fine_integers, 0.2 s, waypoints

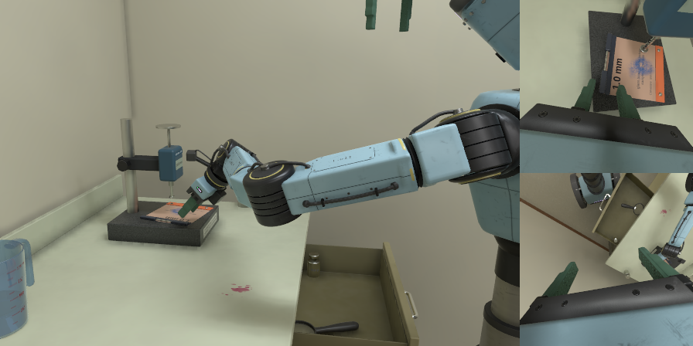R 355 35 696, 0 0 -100, 0 100 0, 110. L 656 414 235, 58 34 -74, 51 -86 0, 39. Camera -324 891 619, 78 -57 -26, -59 -81 0
35489,3455,69631,-15,-31409,5,11000,65648,41377,23501,-26705,-7240,-10260,3875

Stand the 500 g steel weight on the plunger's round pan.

35487,3455,69629,-6,-31410,7,11000,62635,38381,25169,-27067,-5836,-11011,3875
